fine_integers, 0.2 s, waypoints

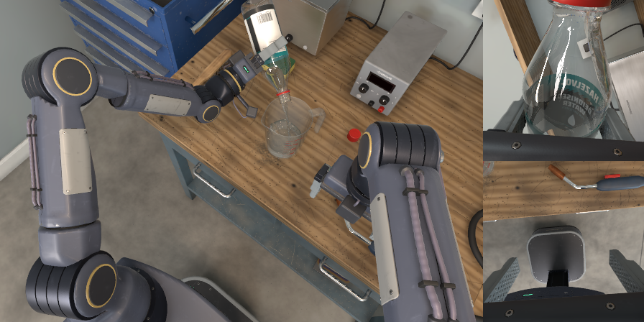R 435 -93 1102, 0 0 -100, 0 -100 0, 110. L 706 244 1045, 96 -23 17, 26 43 -86, 71. Camera 186 -63 1683, 33 26 -90, 62 -78 0
43543,-9281,110215,31408,-8,-37,11000,70641,24361,104542,-5987,13571,-10723,7093

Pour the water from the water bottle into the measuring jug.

43547,-9311,110224,31415,-7,-20,11000,70434,23899,105119,-5494,13537,-10445,6229
